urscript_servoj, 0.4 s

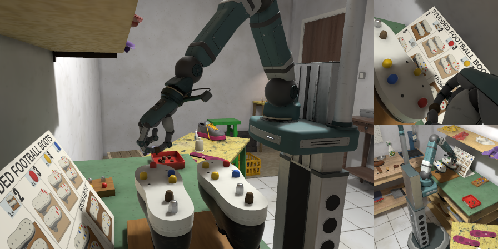R joints -23 22 115 6 1, 555 232 209, 0 1 -100, 92 39 0, 4, tips 18 34 107, 18 60 109, 6 44 63. Torso joints 713. Base. Camera 638 882 409, -24 -95 -19, -97 24 1
servoj([-0.4097, 0.3791, 2.0020, 0.1114, 0.0091])
rq_move(246)
set_thumb([0.018, 0.034, 0.107])
set_index([0.018, 0.060, 0.109])
set_middle([0.006, 0.044, 0.063])
set_torso([0.713])
set_base([0.000, 0.000, 0.0000])

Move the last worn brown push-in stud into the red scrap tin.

servoj([-0.2388, 0.2895, 2.2081, -0.0021, 0.0014])
rq_move(255)
set_thumb([0.021, 0.057, 0.092])
set_index([0.023, 0.036, 0.091])
set_base([0.000, 0.000, 0.0003])
